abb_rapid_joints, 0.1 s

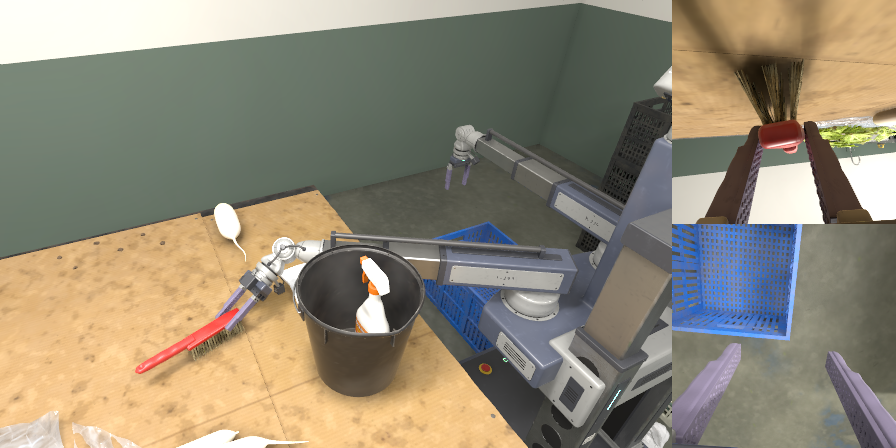R joints 0 154 189 0 -90 0, 793 -170 698, 0 0 -100, 0 100 0, 80. L joints 59 124 139 -53 -56 67, 328 934 816, -28 82 -50, -95 -32 0, 37. Torso joints 447. Camera -510 1008 1705, 73 -34 -59, -42 -91 0
T_ROB_R: MoveAbsJ [0.0,153.7,189.2,0.0,-90.1,0.0], vmax, fine, tool0;
T_ROB_R: g_MoveTo 80.0;
T_ROB_L: MoveAbsJ [58.8,124.3,139.3,-53.0,-56.0,67.2], vmax, fine, tool0;
T_ROB_L: g_MoveTo 36.6;
Set_torso [446.8];

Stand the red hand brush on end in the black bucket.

T_ROB_L: MoveAbsJ [58.9,124.2,139.1,-52.8,-56.0,67.1], vmax, fine, tool0;
T_ROB_L: g_MoveTo 20.3;
Set_torso [450.1];
